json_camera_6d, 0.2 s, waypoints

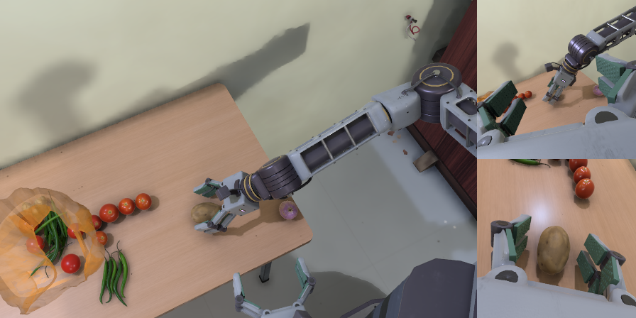R -81 122 1259, -74 36 57, -7 -88 47, 83. L 56 212 1005, -25 -81 54, 97 -21 15, 112. Camera 1206, 0 -47 -88
{"right": {"position": [-0.081, 0.122, 1.259], "rotation": [-0.670, -0.311, -0.674, -0.069, -0.878, 0.474], "gripper": 0.083}, "left": {"position": [0.056, 0.212, 1.005], "rotation": [0.009, -0.556, -0.831, 0.967, -0.206, 0.148], "gripper": 0.112}}

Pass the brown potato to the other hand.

{"right": {"position": [-0.073, 0.112, 1.244], "rotation": [-0.671, -0.310, -0.673, -0.070, -0.878, 0.474], "gripper": 0.083}, "left": {"position": [0.040, 0.206, 1.016], "rotation": [-0.010, -0.608, -0.794, 0.970, -0.199, 0.139], "gripper": 0.112}}
